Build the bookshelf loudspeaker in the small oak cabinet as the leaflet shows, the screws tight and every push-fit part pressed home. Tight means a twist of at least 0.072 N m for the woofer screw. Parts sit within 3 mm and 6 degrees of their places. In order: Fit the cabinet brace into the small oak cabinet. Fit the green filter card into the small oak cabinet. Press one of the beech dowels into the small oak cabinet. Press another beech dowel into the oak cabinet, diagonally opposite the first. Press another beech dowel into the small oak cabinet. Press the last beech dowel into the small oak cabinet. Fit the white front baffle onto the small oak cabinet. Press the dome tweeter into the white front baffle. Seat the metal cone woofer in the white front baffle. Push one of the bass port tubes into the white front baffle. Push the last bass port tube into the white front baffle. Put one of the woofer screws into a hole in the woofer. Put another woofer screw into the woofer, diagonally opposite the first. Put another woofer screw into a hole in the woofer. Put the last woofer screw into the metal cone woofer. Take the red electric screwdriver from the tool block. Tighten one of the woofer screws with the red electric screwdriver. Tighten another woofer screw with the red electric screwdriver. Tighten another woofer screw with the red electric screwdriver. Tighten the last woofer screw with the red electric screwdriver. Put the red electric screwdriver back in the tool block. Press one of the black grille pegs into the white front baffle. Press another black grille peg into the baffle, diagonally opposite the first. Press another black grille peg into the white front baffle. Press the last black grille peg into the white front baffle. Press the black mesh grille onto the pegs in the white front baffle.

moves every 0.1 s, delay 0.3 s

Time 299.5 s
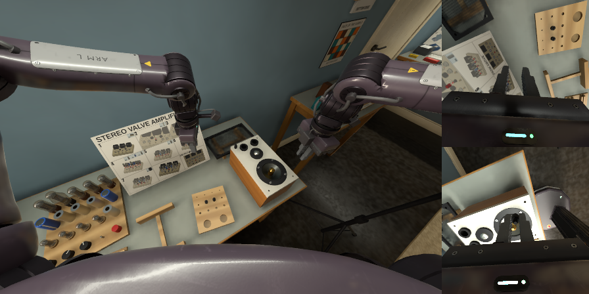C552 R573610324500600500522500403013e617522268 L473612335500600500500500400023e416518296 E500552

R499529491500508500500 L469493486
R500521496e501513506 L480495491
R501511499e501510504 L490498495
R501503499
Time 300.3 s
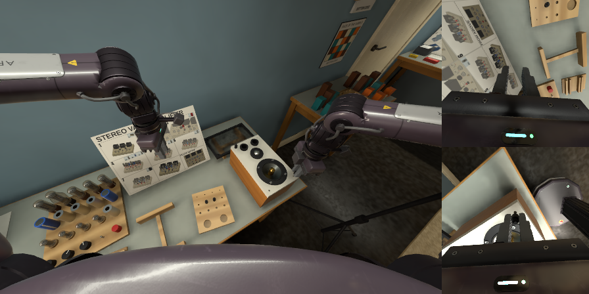C552 R573628318500600500501500400013e621532268 L451607325500600500500500400023e394518280 E500552

hold
L499500500
hold
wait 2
R499502499
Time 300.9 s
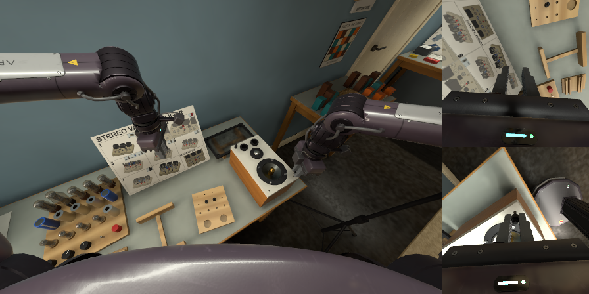C552 R573628318500600500501500400013e621532268 L451607325500600500500500400023e395518280 E500552

R499505499
R499505499
R499504500e500506504
R500504499e501509503
R500505498
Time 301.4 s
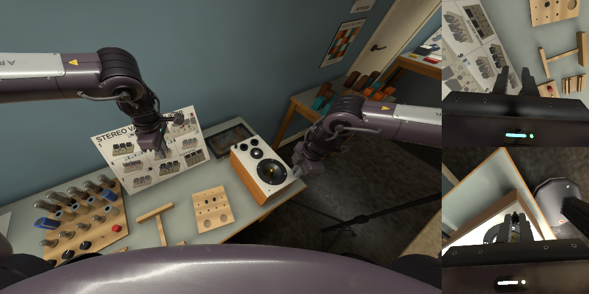C552 R573630318500600499501499400013e621532269 L451607326500600500500500400023e395518280 E500552

R499506499501500500500
R499508499
R499510499
R500511499
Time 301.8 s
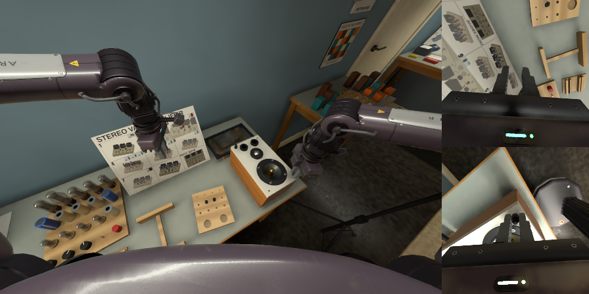C552 R573632318500600500501500400013e622535269 L451607326500600500500500400023e395518281 E500552

R500509499
hold
hold
hold
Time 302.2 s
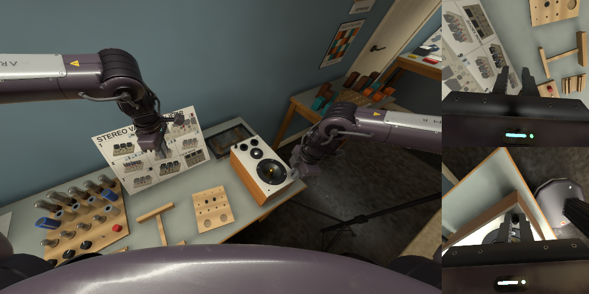C552 R573634319500600500501500400013e622536271 L451607326500600500500500400023e395518281 E500552

R500503499 L501499500
R500499499
R500498499
hold
hold
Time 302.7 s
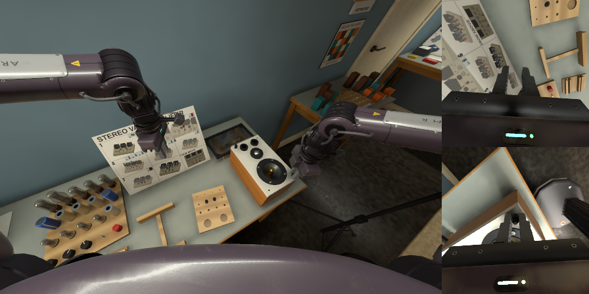C552 R573634319500600500501500400013e622536271 L451607326500600500500500400023e395518281 E500552

hold
R499498499500500499510
hold
R500498499500500500500
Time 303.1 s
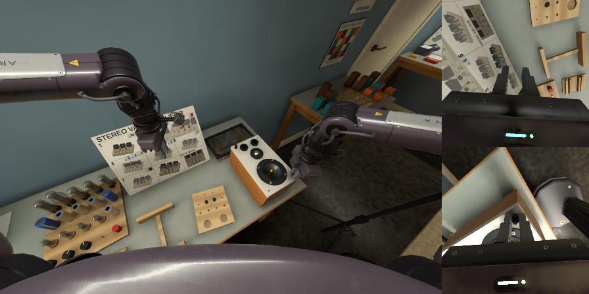C552 R573634318500600500501500400013e622536270 L451607326500600500500500400023e395518281 E500552

hold
R500497498 L500501498
R499491498 L505505495500499500500
R499483499 L511510491500497500500
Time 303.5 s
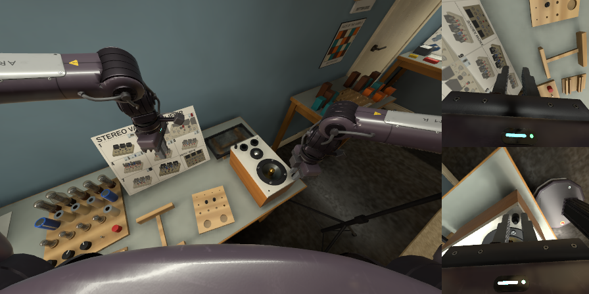C552 R573633318500600500501500400023e622536270 L451607326500600500500500400023e395518280 E500552

R496472501 L519517486500495500500
R490464502 L525523482500494500500
R477465507 L529527479500493500500
R465470511e477477525 L530528478500492500503e521509522
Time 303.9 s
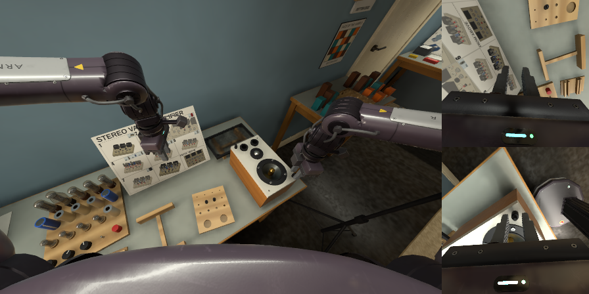C552 R573630318500600500501500400023e622535269 L453609324500600500502500400023e396519282 E500552

R460474513e470471527 L530529478500492499500e524510522
R463476512e470471522 L530529478500493499500
R472482508e477481516 L530530478500493500500
R482488505 L528531479501493500500
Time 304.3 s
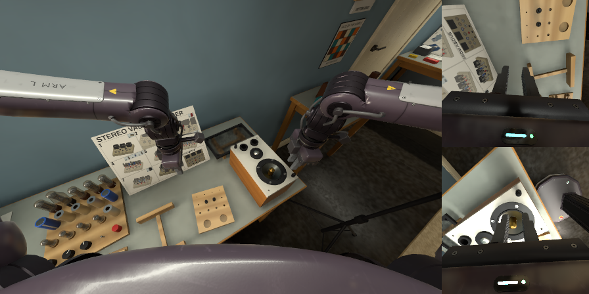C552 R564615321500600500501500400023e617528274 L465621316499600500513500401023e402522291 E500552

R492494501 L525533482501494499500
L519536486500496499500
R499499499 L512538491500497500500
L506536495500498500500e515523509
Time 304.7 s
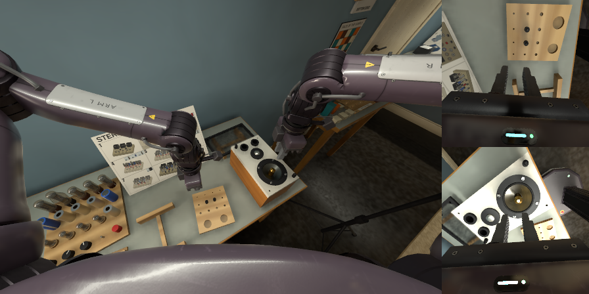C552 R552607325500600500501500400023e608519280 L479634306499600500524500403026e415529300 E500552

L502528497e509517505
L499519498e505512503
L499509499
hold
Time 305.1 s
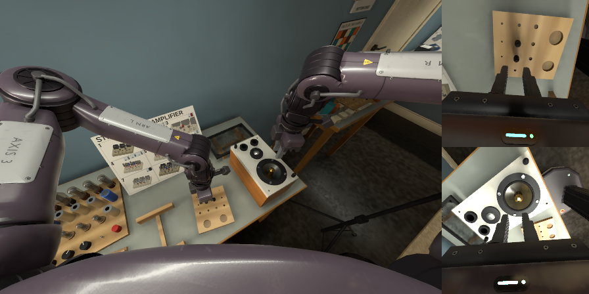C552 R551606326500600500501500400023e607519281 L485650302500600500529500404026e424540306 E500552

hold
hold
L499507498
L499514498
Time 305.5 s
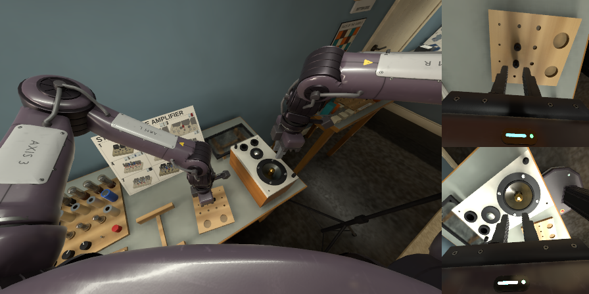C552 R551607326500600500501500400023e607519281 L485656302500600500529500404026e425543307 E500552

L499516498
L499515499
L499514498
L500511499e499512501
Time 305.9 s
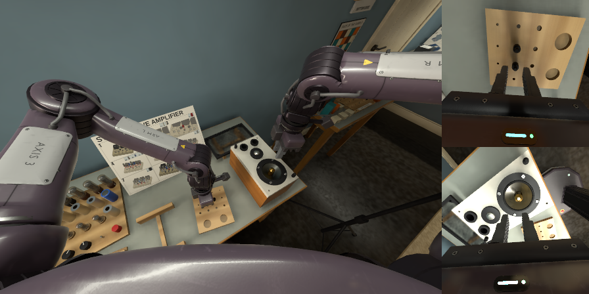C552 R551607326500600500501500400023e607519281 L485660302500600499529500404026e426546307 E500552

L499506499
L499501499
hold
L500499499501499500474
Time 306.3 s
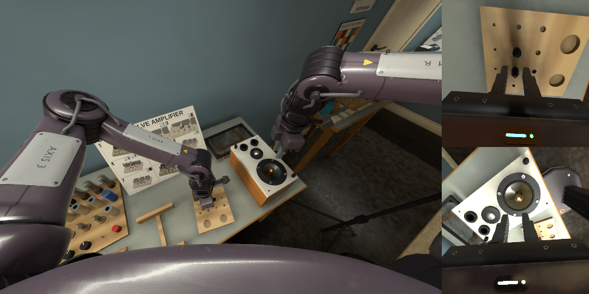C552 R551607326500600500501500400023e607519281 L485666302500600499529499404026e426551308 E500552

hold
L499500499500500500500
L499500499
hold
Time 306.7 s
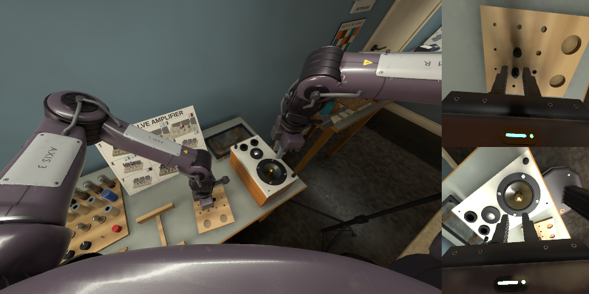C552 R551607326500600500501500400023e607519281 L485666302500600500530500405026e426552308 E500552

hold
L499498499
L499491499
R498500498 L500482499
R491503496500499500500 L500470498
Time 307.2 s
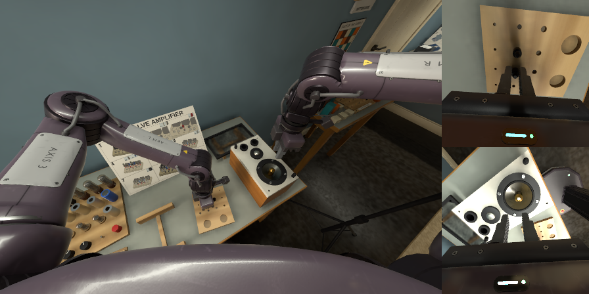C552 R551607326500600500501500400023e607519281 L485666302500600500529500404013e426552308 E500552

R482507492500497500500 L499459499
R470511488500496500500 L498451499e489468494
R460516484500495500500 L496448501e487467491
R454518482501493500500 L487450505e479469486
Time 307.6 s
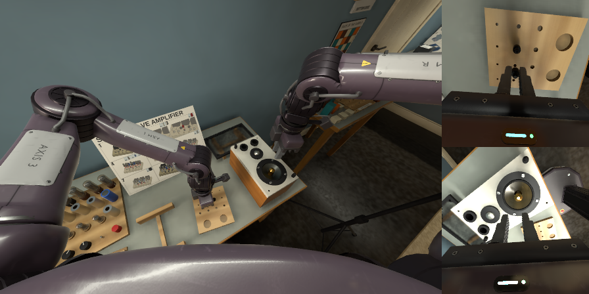C552 R548608325500600500502500400023e605519283 L485656302500600500530500404013e423544306 E500552

R453519482501493500503 L477455509e470471480
R452518482500493500500 L467462515
R452519481500493500500e459506524 L460470519
R452519482500493500500e456507522 L456475521
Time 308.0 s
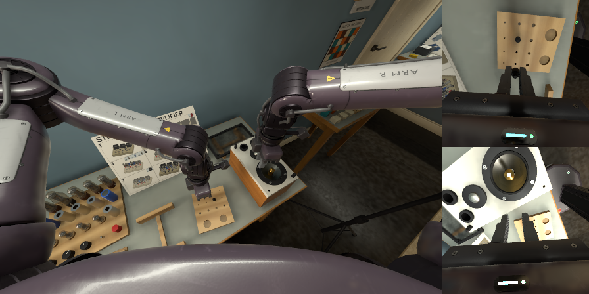C552 R531615318500600500511500401023e592520293 L481634304500600500529500404013e413530300 E500552

R454520482500494500500e455511519 L456476521
R457524483500494501500e457515516 L457476521
R463528484500494501500 L458475520
R472535488500495501500 L459476519e483492477
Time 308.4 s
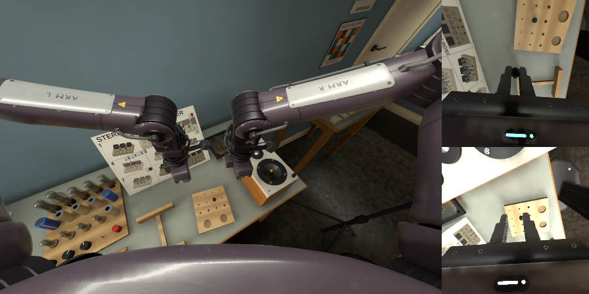C552 R510624311501600500521500402026e574523303 L464621312500600500529500404013e398525287 E500552

R482540492 L463479518e490488481
R492542495 L473483515e495492488
R499541498500499500500 L483489509e497497494
R502533499 L492494504
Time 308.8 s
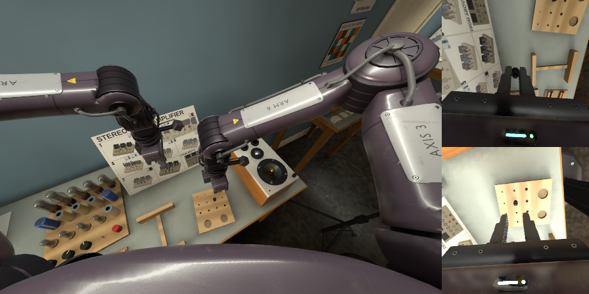C552 R497636306500600500528499404026e561530307 L448612320501600500529500404013e391523278 E500552

R501522499501500501500
R501510499
R501502499 L501499498
hold
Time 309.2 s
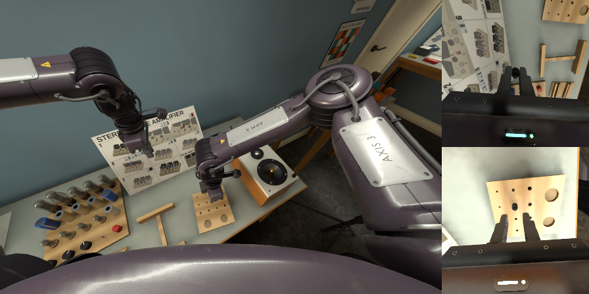C552 R494654304501600499530499404026e554543309 L439607325500600500530500404013e388521274 E500552

hold
hold
hold
R502499499 L502499499
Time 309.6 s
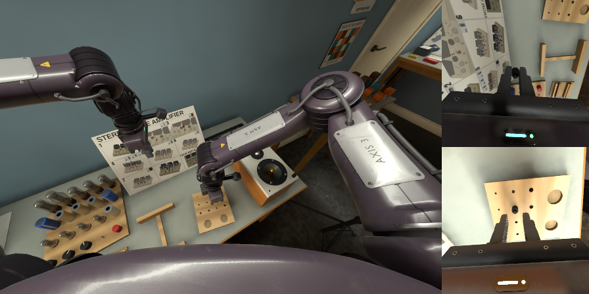C552 R494656305500600500529500404026e554543309 L439607325500600500530500404013e388521274 E500552

L503499499
hold
hold
hold
R501507500
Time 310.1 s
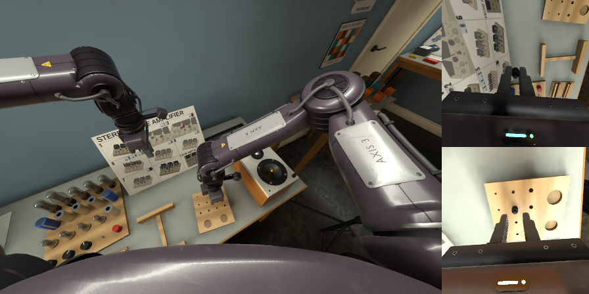C552 R494656304500600500529500404026e554543309 L439607325500600500530500404013e388521274 E500552

R501515500
R501517499
R500515499
R501513499
R502511499500500500500
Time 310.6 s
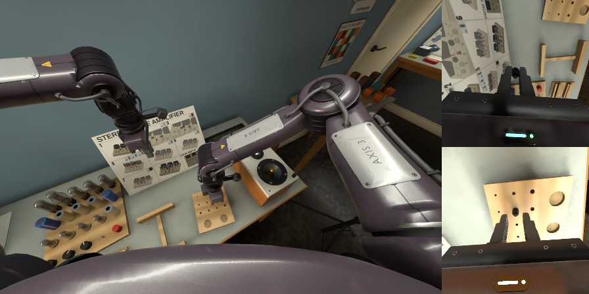C552 R494660305500600500529500404026e553547310 L439607325500600500530500404013e389521274 E500552

R501506499
hold
hold
R501499499500500500474
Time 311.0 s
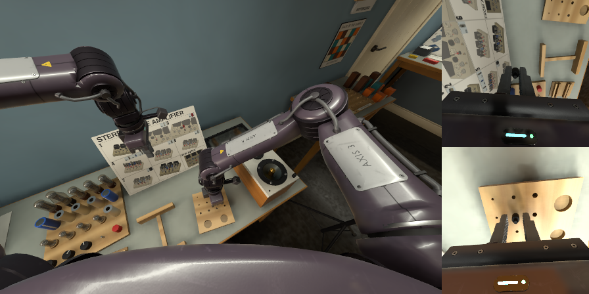C552 R494666305500600500529500404026e552550310 L439607325500600500530500404013e389521274 E500552

hold
hold
hold
hold
hold
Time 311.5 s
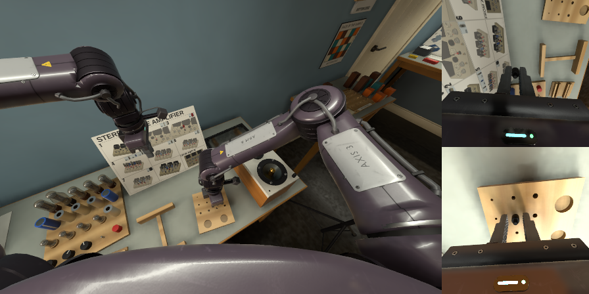C552 R494666305500600500529500404020e552550310 L439607325500600500530500404013e389521274 E500552

R501498499
R501492499
R501484499e502486500
R501472499
R501461499
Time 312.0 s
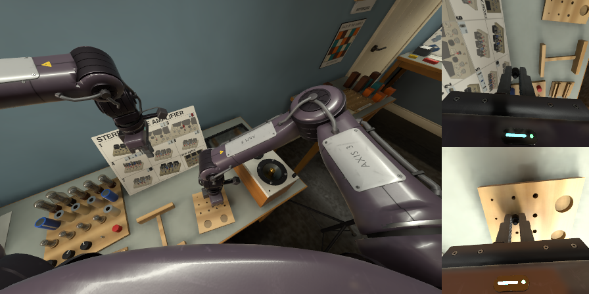C552 R494666305500600500529500404013e552550310 L439607325500600500530500404013e389521274 E500552

R501453499
R503449500
R511450503e519468492
R521455506e527469490
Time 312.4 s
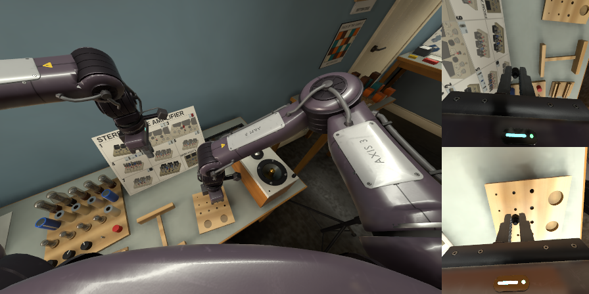C552 R494655305500600500529500404013e555542309 L439607325500600500530500404013e389521274 E500552

R533464510e536476488
R542472514e542481486
R546478515 L502499499
R546479516
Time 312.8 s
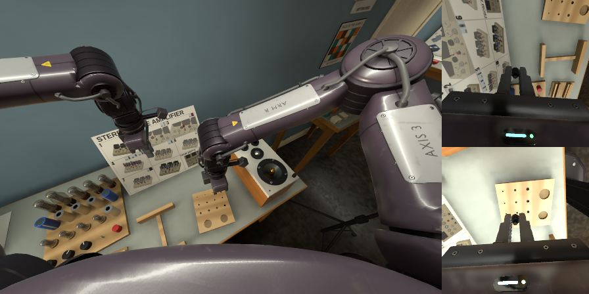C552 R499633307500600500529500404013e564528306 L439607325500600500530500404013e389521274 E500552

R546480516
R546479515
R546479515e533491476
R545480515e528492476
